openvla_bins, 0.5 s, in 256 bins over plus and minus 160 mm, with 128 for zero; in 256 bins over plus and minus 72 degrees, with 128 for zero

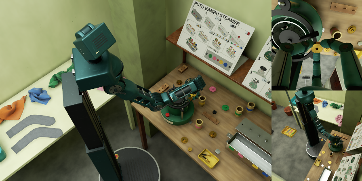R 354 47 1712, 12 60 79, 36 72 -60, 21, tips 0 -17 152, 16 9 151, -17 10 151. Base. Camera 1648, -11 -60 -79

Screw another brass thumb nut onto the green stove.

126 61 168 124 103 95 10 128 128 128 128 128 128 128 128 128 128 128 128
